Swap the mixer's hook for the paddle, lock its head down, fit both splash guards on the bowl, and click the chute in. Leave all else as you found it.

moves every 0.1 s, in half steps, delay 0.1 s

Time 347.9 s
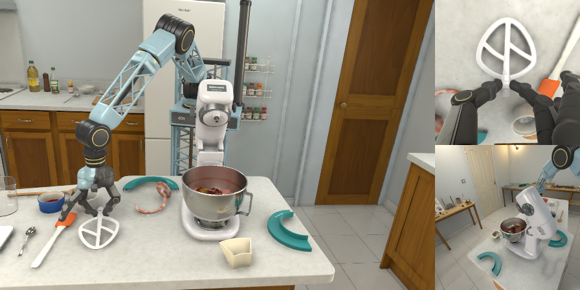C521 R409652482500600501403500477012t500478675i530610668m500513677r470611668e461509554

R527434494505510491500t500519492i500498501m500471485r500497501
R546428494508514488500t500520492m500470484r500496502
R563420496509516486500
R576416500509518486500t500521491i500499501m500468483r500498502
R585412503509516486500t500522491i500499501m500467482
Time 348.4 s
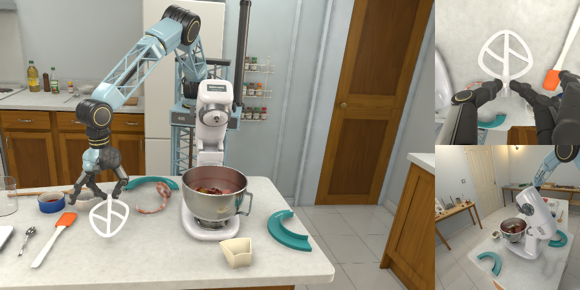C521 R422633481510599506401511490011t500478675i530608669m500513677r470608669e467501559

R590412507511514487500t500522490i500498501m500466481r500498501
R594412510510514489500
R595414511510514489500t500524489i500498501m500464479r500498501
R599416512508512490500
R599420512508510490500t500525489i500499501m500462478r500498501
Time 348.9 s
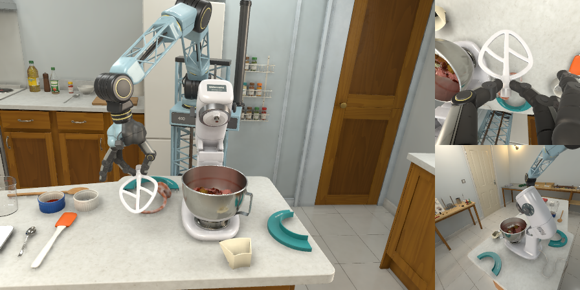C521 R447610484520597512402520504011t500478675i530605671m500513677r470605671e477489568

R601422513508510490500
R603426513509510492500t500526488i500498501m500461476r500498501
R607430515506508494500t500527487m500460475e542468537
R611432516504506493500i500498501m500459474r500499501e544468540
R613436517
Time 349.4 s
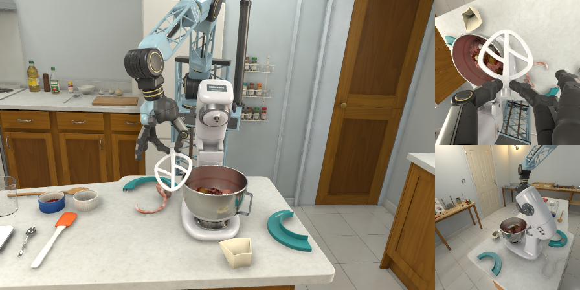C521 R475591488527595515404525513011t500479675i530603672m500513677r470603672e488480579

R613442517t500529486i500498501m500457472r500498501
R611452516
R601460513t500530485i500498501m500456470r500498501
R575472510
R546482507t500531485i500498501m500454469r500498501
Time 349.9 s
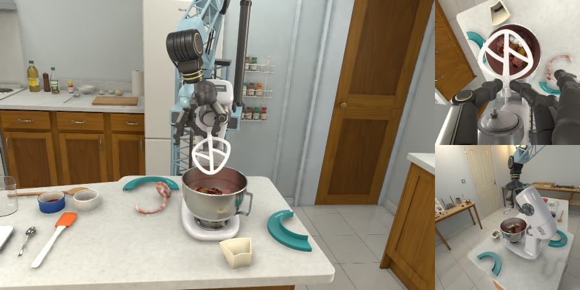C521 R501580492528595515404526514011t500479675i530601673m500513677r470601673e496473589

R520490503501500498500t500531484i500498501m500453468
R506496500
Rt500533483i500498501m500452466r500498501
Ri500498501m500451465
hold
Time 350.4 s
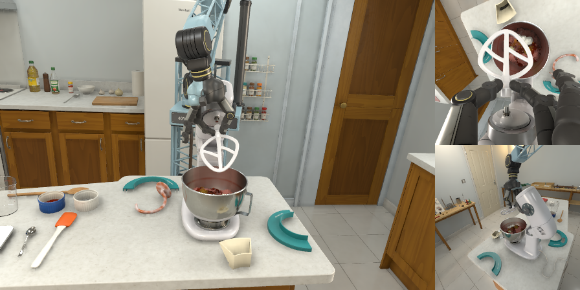C521 R504579492528595516404526514011t500479675i530598674m500513677r470598674e497473589

Rt500534482i500498501m500450463r500498501
Rt500535481i500498501m500449462r500498501
hold
Ri500498501m500448461r500498501
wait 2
R501496504497498503500
R499492510494498504500
R498490512492498506500
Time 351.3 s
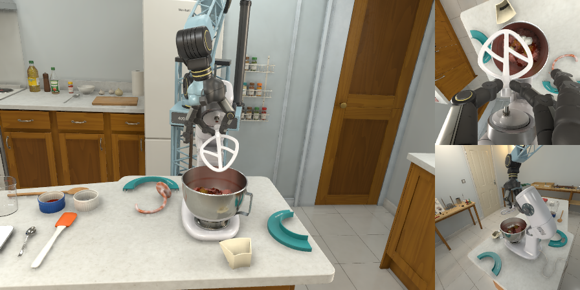C521 R504578493527595515404525512010t500479675i530596676m500513677r470596676e497472591

R496492511492498506500
R499492510492498506500
R500492513494498504500
R498490512
R497492509497500501500
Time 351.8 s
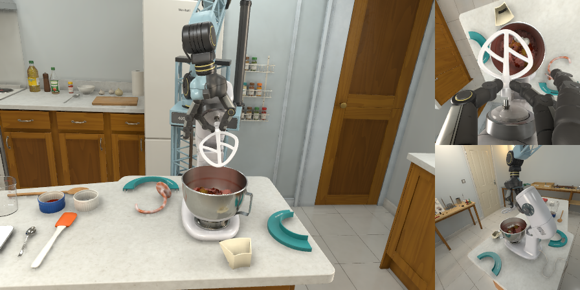C521 R504576496522597510403522510010t500479675i530596676m500513677r470596676e498468597

R497492508
R499492508
R499490508
R499492508
R499492508
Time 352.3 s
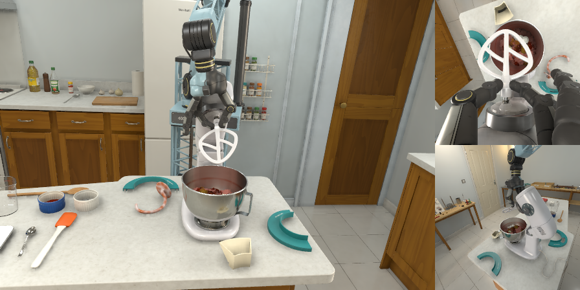C521 R503575498522597509403521510010t500479675i530596676m500513677r470596676e497467600

R499492510
R497492509
R500498500
hold
hold
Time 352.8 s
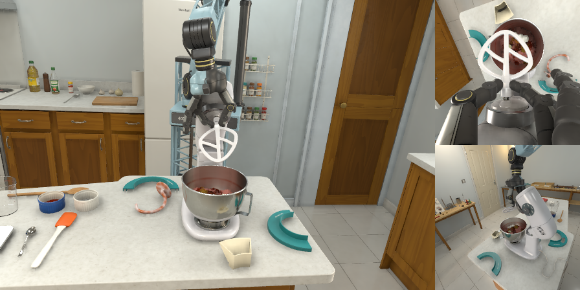C521 R503574499522597509403521510010t500479675i530596676m500513677r470596676e497466600

hold
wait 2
R499498502499498502500
R502496501499492510500
R504496501497484520500
R506494502496476530500
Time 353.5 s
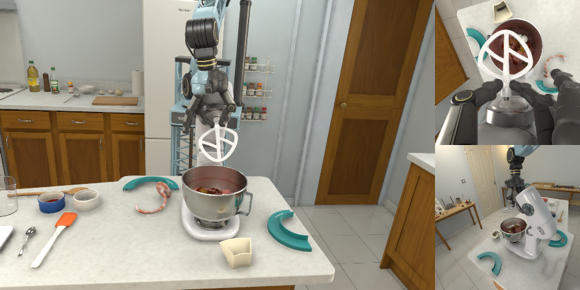C521 R503574498515598510401514504010t500479675i530596676m500513677r470596676e499466601

R505494504495472534500
R505496504494472536500
R505496504494472536500
R505496504496472537500
R505498504497472535500
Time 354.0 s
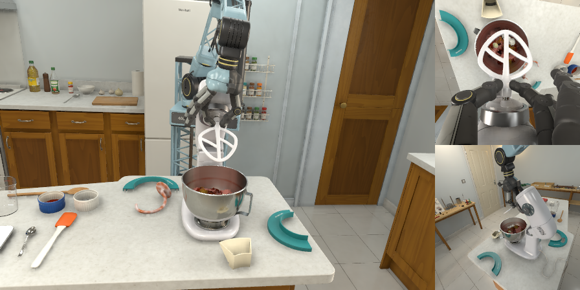C521 R505574498482598505404483479010t500479675i530595676m500513677r470596676e509467604

R503498503497476528500
R502500501497484522500i500499500m500448460r500499500
R499502497498492512500
R497502497
R497502497
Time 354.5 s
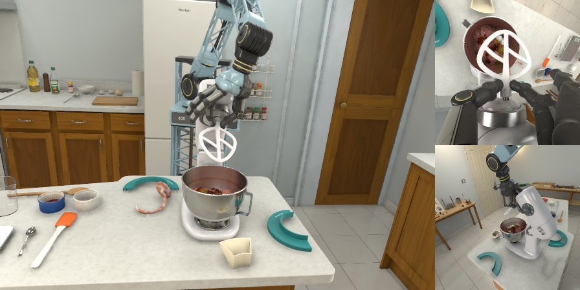C521 R505574498466594500410468469010t500480674i530594676m500513677r470594676e514468605

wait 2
Rt500518492m500469483
Rt500499500m500499500
Rm500500501
Rm500501500
Rt500500499
Rt500500499i500502499m500501499r500502499
Rt500496500i500504498m500505499r500504498
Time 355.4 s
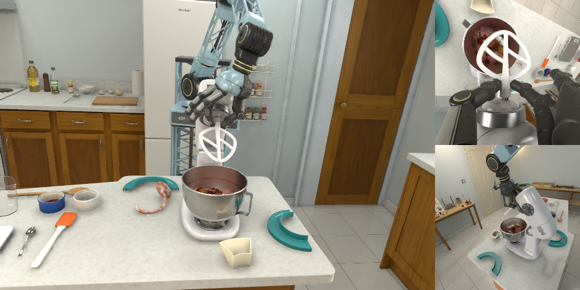C521 R505574498466594500411468469016t500476674i530595676m500515678r470595676e514468605

R498498499t500490501i500516491m500514500r500516491
R504486499t500484501i500520489m500517500r500520489
R510472501t500485501i500517490m500513501r500517490
R516454501t500493501i500512492m500506501r500512492
R518444502t500500501i500510492r500510492
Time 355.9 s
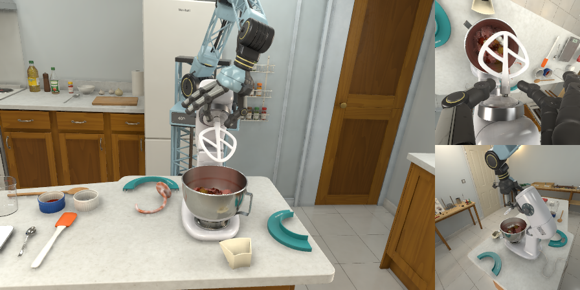C521 R507568498466594500411468468048t500461675i530616664m500532678r470616664e513467607

R516450501t500503500
R512462502t500504500i500505496r500505496
R508480501i500503498
Rr500501499
hold
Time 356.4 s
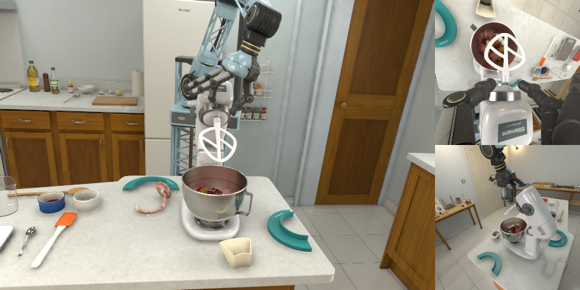C521 R510560498466594500411468469045t500465676i530625657m500533678r470625657e513466609

hold
Rr500503497
Rt500492503i500496503m500508502r500499500
Rt500473506i500486510m500527504r500490507
Rt500455504i500475516m500540503r500478514
